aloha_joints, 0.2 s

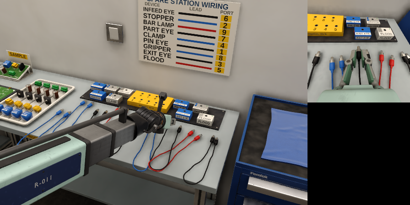R joints 12 77 84 84 14 -19 155, 840 -143 48, 84 -9 -53, -3 -99 12, 13. Torso joints 684. Base. Camera -130 -475 753, 79 33 -52, 39 -92 1
[0.202, 1.338, 0.084, 0.084, 0.250, -0.338, 2.711, 0.14, 0.684, 0.000, 0.000, 0.000]

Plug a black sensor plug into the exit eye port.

[0.146, 1.393, 0.089, 0.089, -0.277, -0.473, 2.923, 0.00, 0.684, 0.000, 0.000, 0.000]
